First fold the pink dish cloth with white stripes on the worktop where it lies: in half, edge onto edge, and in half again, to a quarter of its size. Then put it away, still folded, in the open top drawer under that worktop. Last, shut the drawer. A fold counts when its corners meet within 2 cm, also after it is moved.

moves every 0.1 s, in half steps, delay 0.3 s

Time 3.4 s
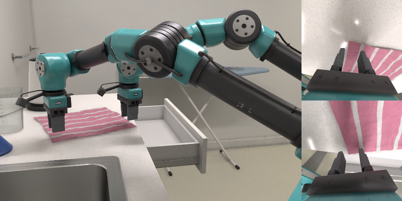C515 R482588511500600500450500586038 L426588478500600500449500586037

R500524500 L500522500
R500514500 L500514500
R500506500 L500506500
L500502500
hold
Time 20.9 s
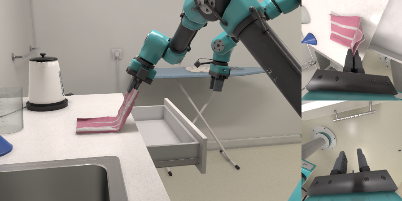C515 R573577581487599498481500598030 L480567519454588491586547517002

L424534489505500477500
L432536488505500477500
L438540488505500477500
L440546489505500475500
L442546489505500475500
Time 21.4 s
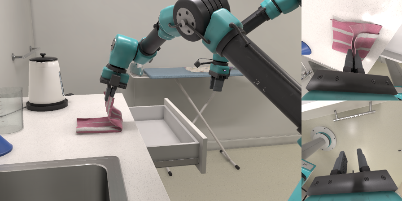C515 R573577581487599498481500598030 L458576516474597495595526519002

L446544491507500475500
L454542490511500476500
L463540493513502478500
L475530495514502484500
L484524498515502488500
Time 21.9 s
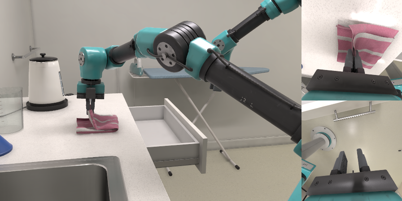C515 R573577581487599498481500598030 L444587514495600500598505519002

L490512497511500491500
L494508499507500493500
hold
L500502500
hold
